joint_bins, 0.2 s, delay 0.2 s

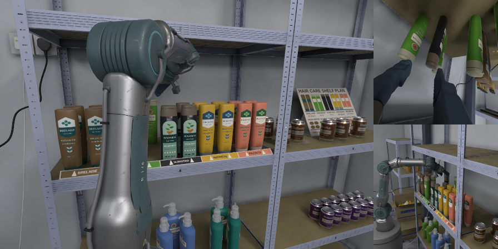R joints 31 4 86 53 72 -77, 575 -106 1268, 66 49 -57, -60 80 0, 53. Torso joints 43. Base. Camera -294 -22 1333, 93 -28 -22, -29 -96 1

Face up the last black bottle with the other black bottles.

128 143 108 131 149 118 149 128 128 128 128
